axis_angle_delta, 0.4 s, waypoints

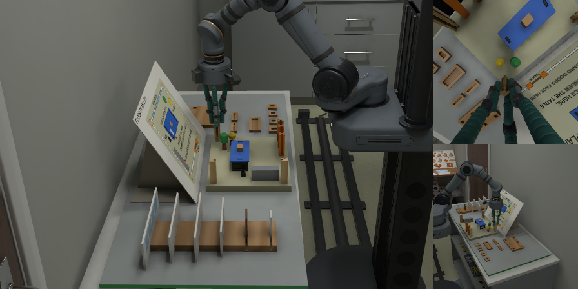R 503 -21 106, -1 1 -100, -4 100 1, 22. Base. Camera 334 1670 958, 9 -87 -48, -100 -8 -4

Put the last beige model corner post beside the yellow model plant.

position: -0.1 0.0 -1.1; gripper: 1.8
base: 0.0 0.0 0.0
